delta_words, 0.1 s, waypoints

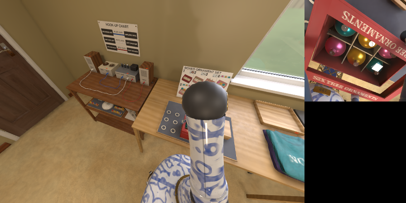R 296 647 330, 1 100 0, 93 -1 -36, 142, tips 0 -89 142, 77 43 142, -77 44 143. Base. Camera 760, 0 75 66, 100 0 0

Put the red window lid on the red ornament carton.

R right 3 up 1 near 2 tipaway 5 ccw 1 tipleft 3t500503501i494497503m507497503 B500500500
